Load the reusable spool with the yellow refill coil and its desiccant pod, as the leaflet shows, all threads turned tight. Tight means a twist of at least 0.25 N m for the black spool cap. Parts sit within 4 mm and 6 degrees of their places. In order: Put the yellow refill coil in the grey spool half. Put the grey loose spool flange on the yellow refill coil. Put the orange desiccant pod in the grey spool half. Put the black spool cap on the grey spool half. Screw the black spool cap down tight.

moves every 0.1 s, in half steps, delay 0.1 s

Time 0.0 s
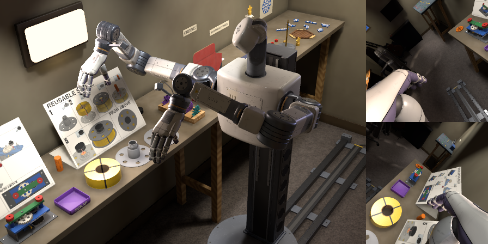C533 R404717647500600500438500422096t515488623i521606624m504606625r487607622l472604602e437727721 L472729558500600500562500578096t515512623i521394624m504394625r487393622l472396602e558698536

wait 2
Li501500500r500511501l500502501
Li502500500m501500500r500542494l502524507
Li502500500m502500500r502563467l506554496
Lr503551448l507561468
Lr502523457l505538455
Ll501510466
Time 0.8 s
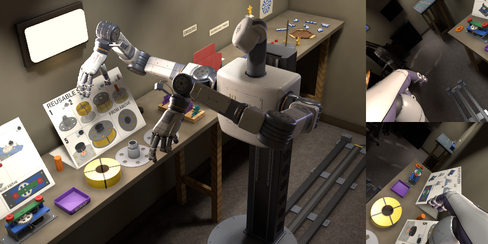C533 R404717647500600500438500422096t515488623i521606624m504606625r487607622l472604602e437727721 L472729558500600500562500578096t515512623i523394624m506394625r490460581l478459586e558698536

Ll500499484
Lr500500498
Lr500499496l501500496
Ri501500500r500489501l500498501 Lr500500498
Ri502500500m501500500r500458494l502476507 Lr500500498
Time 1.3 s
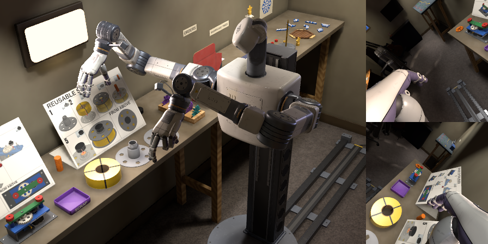C533 R404717647500600500438500422096t515488623i521606624m504606625r487606622l472604602e437727721 L472729558500600500562500578096t515512623i523394624m506394625r490460568l479461560e558698536

Ri502500500m502500500r502437467l506446496 Lr500500498
Rm502500500r503450448l507439468
Rr502477457l505462455
Rl501489465
Rl500500486
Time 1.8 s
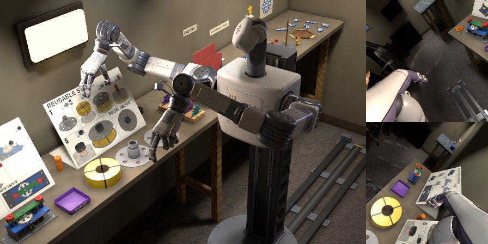C533 R404717647500600500438500422096t515488623i523606624m506606625r490540572l479538570e437727721 L472729558500600500562500578096t515512623i523394624m506394625r490460566l479461559e558698536

Rr500500498l500501494
Rr500500498
Rr500500498
Rr500500498e508488511 Le501496498
R500502500e513480518 L500502500e500494496
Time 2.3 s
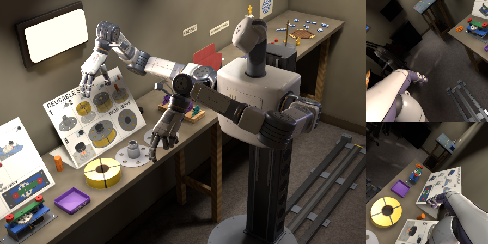C533 R404717647500600500438500422096t515488623i523606624m506606625r490539568l478539560e438726721 L472729558500600500562500578096t515512623i523394624m506394625r490460566l479461559e558698536

Rr500500498e516472525 Le500490496
Rr500501499e518468526 Le500490496
Rr500501499e521462529 Le500486496
Re524454531 Le501486494
Re526450532 Le499484493
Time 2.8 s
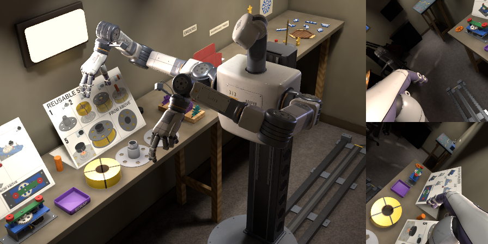C533 R404718647500600500438500422096t515488623i523606624m506606625r490540567l478539560e442718728 L472729558500600500562500578096t515512623i523394624m506394625r490460566l479461559e558695535

Re527446530 Le499482493
Re527442530 Le499480493
Re528440529 Le499480493
Re527438526 Le499478493
Re524438522 Le499476493
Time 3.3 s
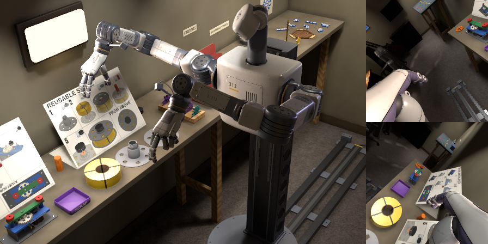C533 R404718647500600500438500422096t515488623i523606624m506606625r490540566l478539560e448704734 L472729558500600500562500578096t515512623i523394624m506394625r490460566l479461559e558691533

Re523438521 Le499476493
Re522436519 Le498476495
Re519440515 Le498478495
Re514444512 Le498478495
Re513444509 Le498476495
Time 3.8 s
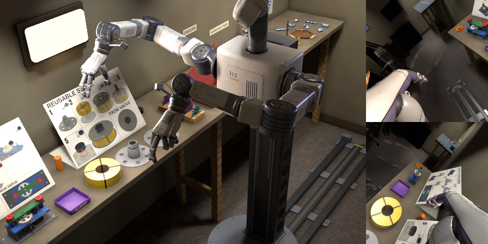C533 R404718647500600500438500422096t515488623i523606624m506606625r490540566l478539560e453690738 L472729558500600500562500578096t515512623i523394624m506394625r490460566l479461559e557685532

Re511442508 Le498476495
Re510442507 Le499476497
Re508446507 Le499478497
Re507450504 Le499478497
Re505456503 Le499480497
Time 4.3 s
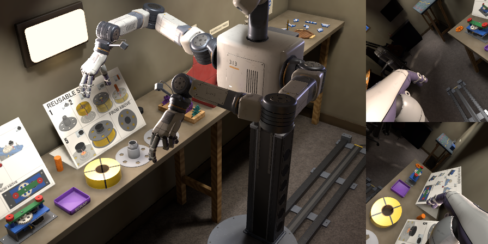C533 R404718647500600500438500422096t515488623i523606624m506606625r490540566l478539560e455677740 L472729558500600500562500578096t515512623i523394624m506394625r490460566l479461559e557679531

Re504460502 Le498482499
Re502464501 Le498484499
Re500464500 Le498484499
Re500460500 Le498482499
Re500458500 Le498480499
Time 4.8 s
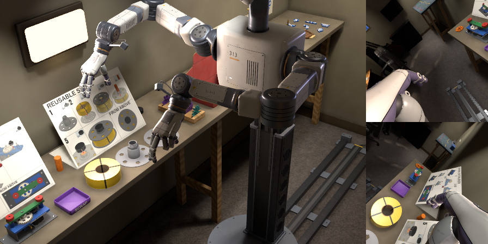C533 R404718647500600500438500422096t515488623i523606624m506606625r490540566l478539560e455667740 L472729558500600500562500578096t515512623i523394624m506394625r490460566l479461559e557675531

Re498460499 L500500500e498480499
Re498464499 Le498482499
R500498500e498472499 L500498500e498486499
Re498480499 Le500492500
hold
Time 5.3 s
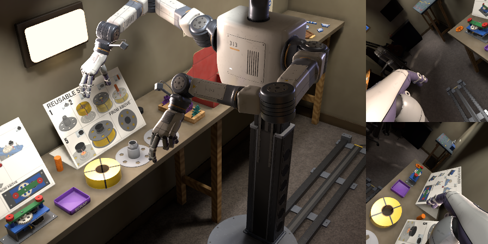C533 R404718647500600500438500422096t515488623i523606624m506606625r490540566l478539560e455659740 L472729558500600500562500578096t515512623i523394624m506394625r490460566l479461559e556671531

hold
Re500494500
hold
hold
hold
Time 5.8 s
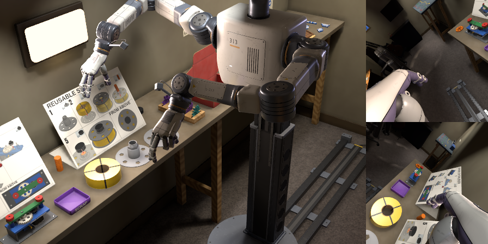C533 R404718647500600500438500422096t515488623i523606624m506606625r490540566l478539560e455658739 L472729558500600500562500578096t515512623i523394624m506394625r490460566l479461559e556671531

hold
R527512480498500499500 L514508496502500501500
R553526460497502496500 L527516492503500504500
R579540442497502494500 L546528486504498505500
R585544435495502493500 L555534482503498506500
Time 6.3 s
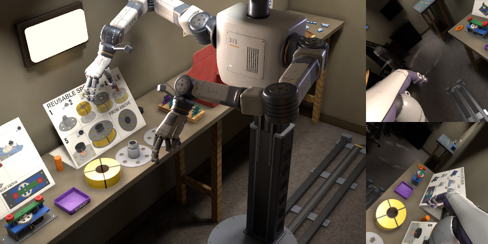C533 R412722641502600499437500422096t515488623i523606624m506606625r490540566l478539560e452659738 L476732557498600501562500579096t515512623i523394624m506394625r490460566l479461559e561673529

R591546433494500494500 L563540480505498507500e566518474
R591548433494500494500 L564542482505498507500e570520476
R590548435495502493500 L563540484505498507500
R590548435495502493500 L561538483505498507500
R590548435495502493500 L562540481506498506500
